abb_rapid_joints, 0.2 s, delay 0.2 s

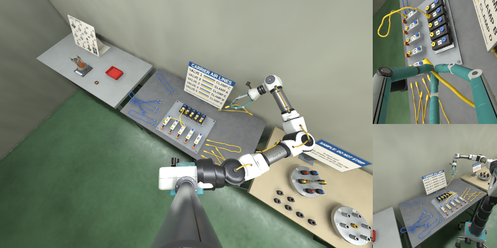R joints 81 75 -76 89 129 -89 99, 499 -374 289, -8 67 -73, 8 -73 -68, 3, tips 0 -11 199, 6 2 201, -6 3 201. Torso joints 504. Base. Head -2 69. Camera 35 -20 1143, 36 0 -93, -4 -100 -1
MoveAbsJ [80.9,74.7,-75.6,89.1,129.4,-89.4,99.0], vmax, fine, tool0;
g_MoveTo 3.2;
Set_thumb [0.0,-11.4,199.3];
Set_index [5.7,2.1,201.0];
Set_middle [-5.9,2.7,201.0];
Set_torso [504.3];
Set_base [0.0,0.0,0.0];
Set_head [-2.1,68.8];

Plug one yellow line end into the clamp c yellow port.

MoveAbsJ [80.8,74.3,-75.6,88.0,129.3,-89.7,98.4], vmax, fine, tool0;
g_MoveTo 1.3;
Set_thumb [0.0,-4.8,197.4];
Set_index [-6.9,-4.0,195.5];
Set_middle [7.3,-4.1,195.6];
Set_base [-92.3,9.0,8.4];
